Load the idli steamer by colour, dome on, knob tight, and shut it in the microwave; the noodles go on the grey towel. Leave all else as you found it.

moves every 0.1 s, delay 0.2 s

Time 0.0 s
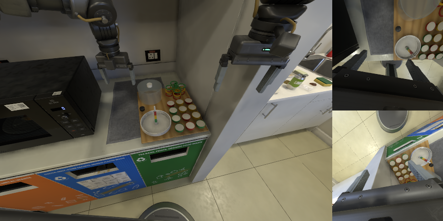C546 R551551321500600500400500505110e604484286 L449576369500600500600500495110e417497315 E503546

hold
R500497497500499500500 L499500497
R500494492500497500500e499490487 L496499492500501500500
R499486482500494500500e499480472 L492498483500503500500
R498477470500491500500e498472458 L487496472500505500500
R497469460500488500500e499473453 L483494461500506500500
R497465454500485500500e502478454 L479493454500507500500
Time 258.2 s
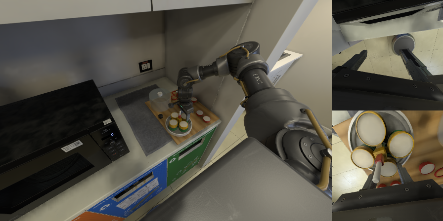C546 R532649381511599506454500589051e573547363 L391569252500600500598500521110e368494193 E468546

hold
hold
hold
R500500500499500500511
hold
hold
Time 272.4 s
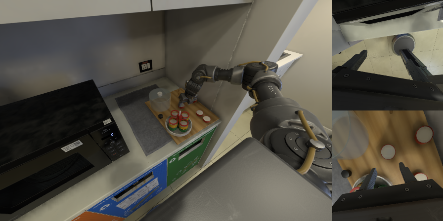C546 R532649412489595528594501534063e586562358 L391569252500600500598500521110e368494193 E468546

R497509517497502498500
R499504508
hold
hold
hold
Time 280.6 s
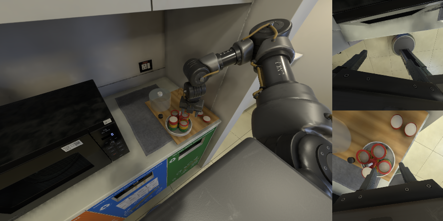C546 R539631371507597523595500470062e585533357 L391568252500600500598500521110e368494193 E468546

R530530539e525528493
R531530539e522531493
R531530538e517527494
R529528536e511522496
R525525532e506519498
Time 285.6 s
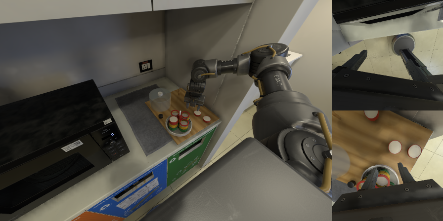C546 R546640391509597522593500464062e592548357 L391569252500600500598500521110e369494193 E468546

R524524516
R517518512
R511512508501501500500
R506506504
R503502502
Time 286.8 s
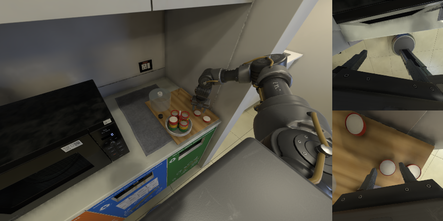C546 R558653400509597522593500462062e595554355 L391569252500600500598500521110e368494193 E468546

R499507500
R499511500
R499513500
R499512499
R499509499
R499505500
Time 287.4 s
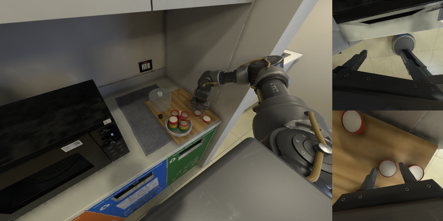C546 R558658399509597522593500462062e594557356 L391569252500600500598500521110e368494193 E468546

hold
hold
R500499500500500500486
hold
hold
hold
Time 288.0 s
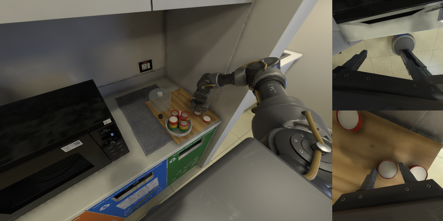C546 R558659400509597522593500462060e593558356 L391569252500600500598500521110e368494193 E468546

hold
hold
R500497499
R500492499e501493500
R498483498
R495475497
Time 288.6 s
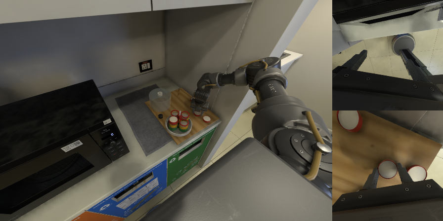C546 R558657399509597522593500462051e594556356 L391569252500600500598500521110e368494193 E468546

R490467493
R485463489
R480464484
R475467480
R469476477e483485507
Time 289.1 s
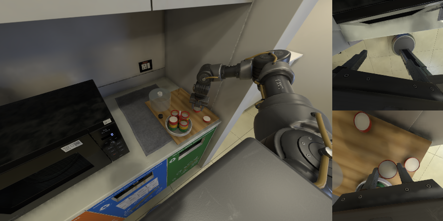C546 R552642395509597523593500462051e595549355 L391568252500600500598500521110e368494193 E468546

R465484477e477486509
R464492478e469486511
R468498480e472487509
R476500486
R486501491
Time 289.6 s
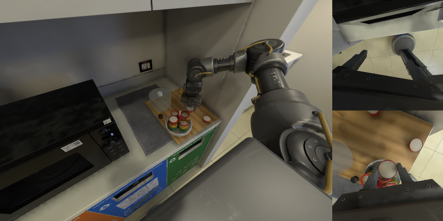C546 R536635384509597523593500462051e583542359 L391569252500600500598500521110e369494193 E468546

R493499496
R498500498
hold
hold
hold
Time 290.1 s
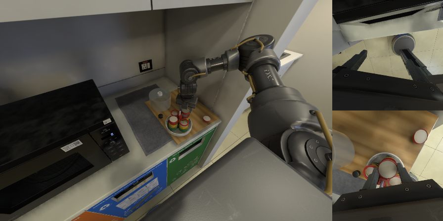C546 R531635381509597522593500462051e578541361 L391568252500600500598500521110e368494193 E468546

hold
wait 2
R501503500
R501506500
R500509500
R500510500
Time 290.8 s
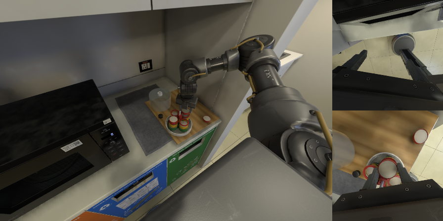C546 R532636382509597522593500462051e579542361 L391568252500600500598500521110e369494193 E468546

R500509500
R500507500
R500506500
R500504500
R500502500
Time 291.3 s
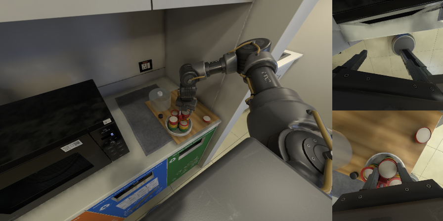C546 R532640382509597522593500462051e578544361 L391568252500600500598500521110e369494193 E468546

R500501500
R500501499
R500501499
hold
hold
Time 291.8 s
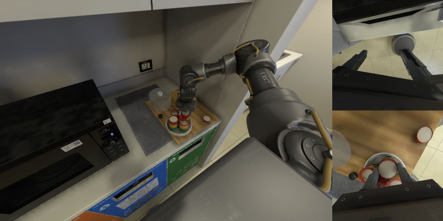C546 R532641382509597522593500462051e578545361 L391568252500600500598500521110e369494193 E468546

R500500500500500500511
hold
hold
hold
hold
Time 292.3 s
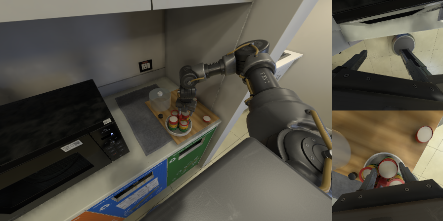C546 R532641382509597522593500462062e578545361 L391568252500600500598500521110e369494193 E468546

hold
R500496500
R501490501
R503482505501499500500
R507476510503498500500
R511476518505498499500
R514482527506497498500
R516495536507497497500e506497498
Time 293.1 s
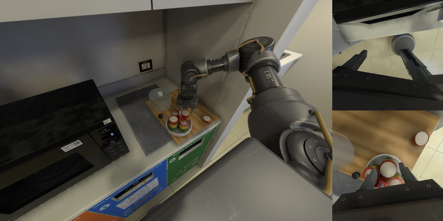C546 R534633384509596525593501464062e582541360 L391568252500600500598500521110e369494193 E468546

R517508542508496497500e505504499
R518517546509496497500e504511500
R520523547509496498500e505516500
R521523546509496498500
R522524546509496498500
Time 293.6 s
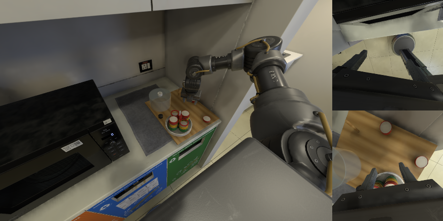C546 R543636407511591539596501470062e585544359 L391569252500600500598500521110e369494193 E468546

R522523547509496497500e502524501
R521523546509496497500e501525501
R519522542508497498500
R517519536507497499500
R512514526505497499500
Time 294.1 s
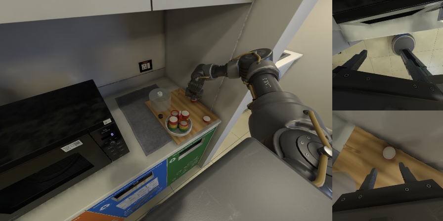C546 R553647428513585551597500476062e584555360 L391569252500600500598500521110e368494193 E468546

R507508516504498499500
R502504508
hold
R500500500
hold
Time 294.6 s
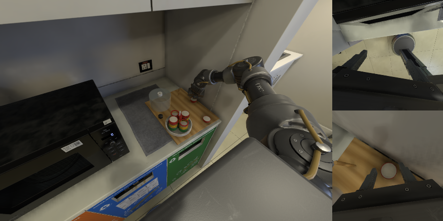C546 R557652438512581557598500479062e582559360 L391569252500600500598500521110e368494193 E468546

hold
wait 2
R500503500
R500507499
R499511499
R500513499
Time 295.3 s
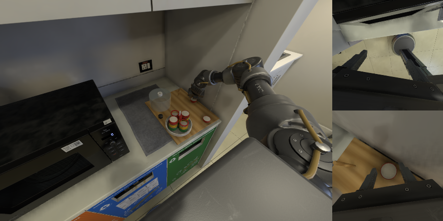C546 R557654438512581557598500479062e582560360 L391569252500600500598500521110e368494193 E468546

R500513499
R500510500
hold
hold
hold
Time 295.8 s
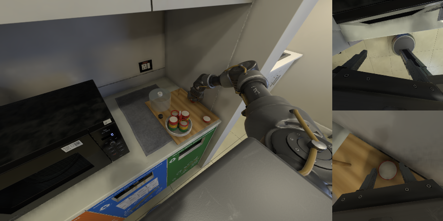C546 R557659438512581557598500479062e580563360 L391569252500600500598500521110e368494193 E468546

R500500499500500500486
hold
hold
hold
hold
hold
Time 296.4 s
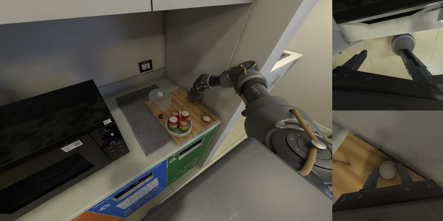C546 R557659437512581557598500479051e581563360 L391569252500600500598500521110e368494193 E468546

R500495500
R500489500
R497480497501498500500
R494472492500496500500
R488464485500492500500
R481462478500488500500e522474493
R475464470500484500500e524476490
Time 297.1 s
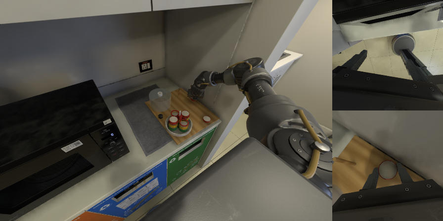C546 R555650435510581558599500483051e587556359 L391569252500600500598500521110e368494193 E468546

R472470465500483500500e522481490
R468479461500482500500
R466488459500482500500
R464496456499482500500
R462498454499482500500
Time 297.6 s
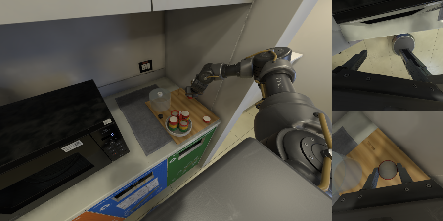C546 R542635419493581559599500511051e596548354 L391569252500600500598500521110e368494193 E468546

R462500453500481500500e498497501
R463500453500482501500
R465500456500483501500
R470500462499485500500
R478501472499489500500
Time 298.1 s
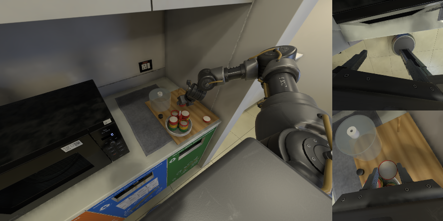C546 R523634396475581554591500542051e596547355 L391569252500600500598500521110e368494193 E468546

R486501482499493500500
R493500492
hold
hold
hold
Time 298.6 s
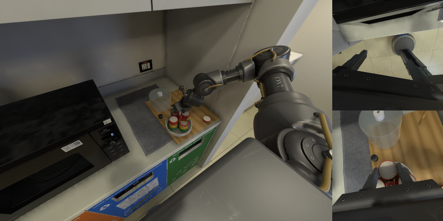C546 R515634385468581549584500554051e593548356 L391569252500600500598500521110e368494193 E468546

hold
R500500500
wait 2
R500504500
R501507500
R501510500
R500510500
R500509499
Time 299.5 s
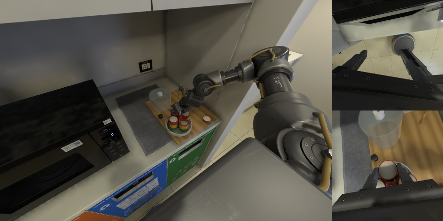C546 R515636385468581549584500554051e593549356 L391569252500600500598500521110e368494193 E468546

R500507499
R500506500
R500504500
R500503500
hold
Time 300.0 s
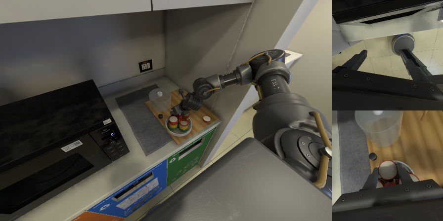C546 R515640385468581549584500554051e593552356 L391569252500600500598500521110e368494193 E468546

R500501500
hold
hold
R500500499500500500511
hold
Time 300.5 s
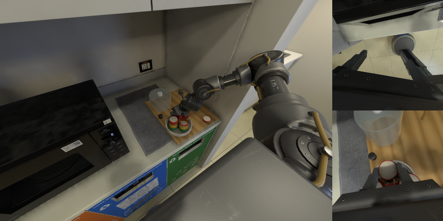C546 R515641385468581549584500554051e593552356 L391569252500600500598500521110e368494193 E468546

hold
hold
R500500500
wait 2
R500496500
R500491501
R501482505e502486498
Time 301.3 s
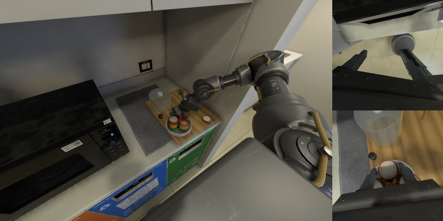C546 R515641385468581549584500554062e593552356 L391569252500600500598500521110e368494193 E468546

R502475510498500499500
R505468516496501498500
R510468519495501497500
R519475517495501496500
R529487511494502496500
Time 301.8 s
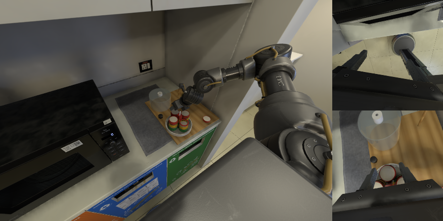C546 R517628391470584546585501553062e595543355 L391569252500600500598500521110e368494193 E468546

R540501503493502496500
R545513496493502496500
R547523493494502496500
R546529492494502496500
R545531491494501496500
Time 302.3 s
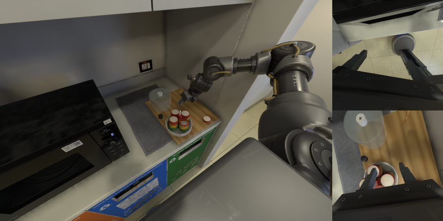C546 R536629392478590537586501551062e606544348 L391569252500600500598500521110e368494193 E468546

R545531491494501496500
R545531491494502496500
R545530491494502496500
R541527492494502497500e515513487 Le500500499
R535523494495501497500e511511489
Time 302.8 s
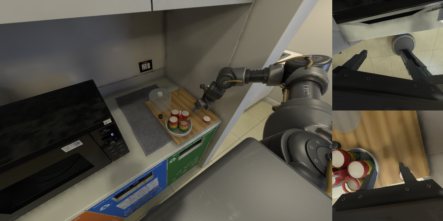C546 R559645388485595527588500548062e617551340 L391569252500600500598500521110e368494193 E468546

R526517495496501497500
R516510497
R507505498
hold
hold
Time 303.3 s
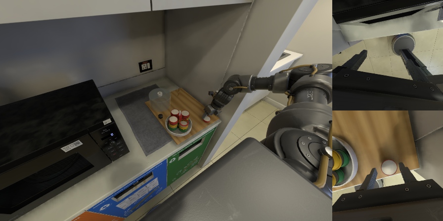C546 R571653385488597522588500547062e621555337 L391569252500600500598500521110e368494193 E468546

hold
R500500501499500500500
hold
hold
hold
hold
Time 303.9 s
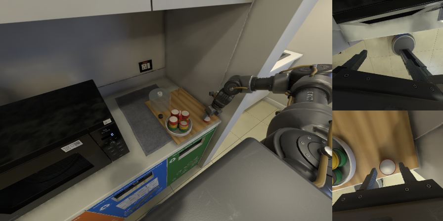C546 R571653386488597521588500547062e620554337 L391569252500600500598500521110e369494193 E468546

R500502499
R500506500
R500511500
R499514500
R500513500
R500509500
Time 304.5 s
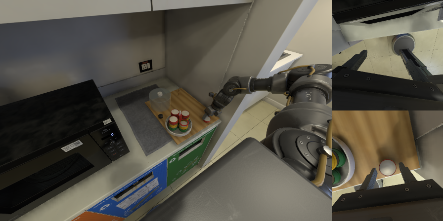C546 R571657386488597521588500547062e619555338 L391569252500600500598500521110e368494193 E468546

R500504500
R500501500501500500500
hold
R500500500500500500486
hold
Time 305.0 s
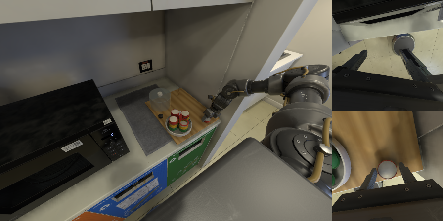C546 R571660386489597522588500547062e618556339 L391569252500600500598500521110e368494193 E468546

hold
hold
hold
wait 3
R500496500
R499491499
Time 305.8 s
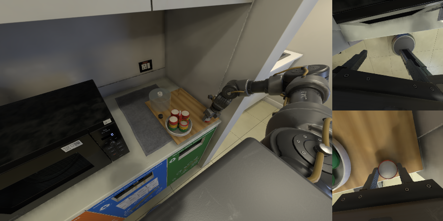C546 R571660386489597521588500547051e618556339 L391569252500600500598500521110e368494193 E468546

R496483497
R491477494
R482474489
R473474484
R463474479
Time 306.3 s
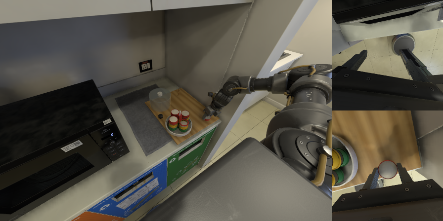C546 R566650383488597522588500547051e620554338 L391569252500600500598500521110e368494193 E468546

R459476477
R457478475e476488520
R458480474e472486522
R458482474e467487524
R460487477e463488524
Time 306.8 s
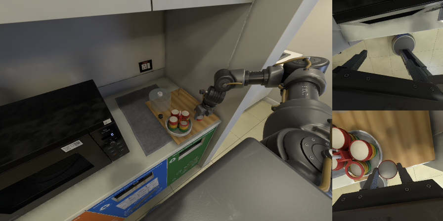C546 R545638370489597522588500547051e611549345 L391569252500600500598500521110e368494193 E468546

R463492484
R468496491
R475499498
R484500502
R492500503
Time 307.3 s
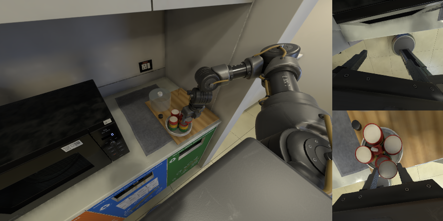C546 R529635365489597521588500547051e594545355 L391569252500600500598500521110e369494193 E468546

hold
hold
hold
hold
hold
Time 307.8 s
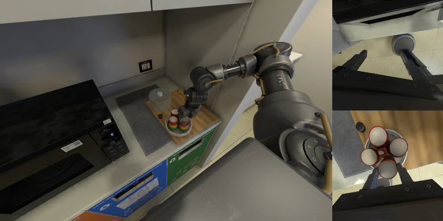C546 R528635365488597521588500547051e592545356 L391569252500600500598500521110e368494193 E468546

hold
R500503501
R500507501
R500510501
R500510500
R500509500
R500508500
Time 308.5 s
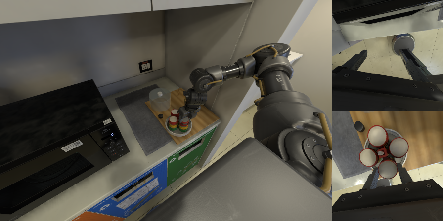C546 R528638366489597521588500547051e591547357 L391569252500600500598500521110e368494193 E468546

R500506499
R500504500
R500502500
R500502500
hold
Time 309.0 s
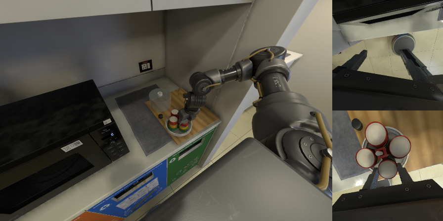C546 R528641366489597521588500547051e591549357 L391569252500600500598500521110e368494193 E468546

hold
hold
R500501500500500500511
hold
hold
R500500500
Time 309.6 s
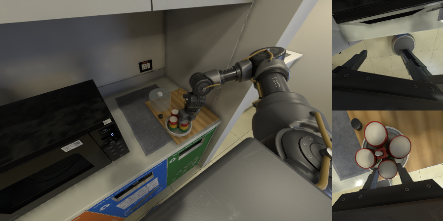C546 R528642366488597522588500547051e591549357 L391569252500600500598500521110e368494193 E468546

hold
hold
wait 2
R500496500
R500491500500500500490
R500480500501499501500
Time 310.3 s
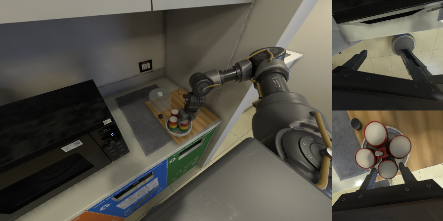C546 R528641366489597521588500547062e591549357 L391569252500600500598500521110e368494193 E468546

R499471501501497501500
R495467507502494502500
R490469515502492502500
R484477526503491502500e497489500
R478486536503490503500e490492503
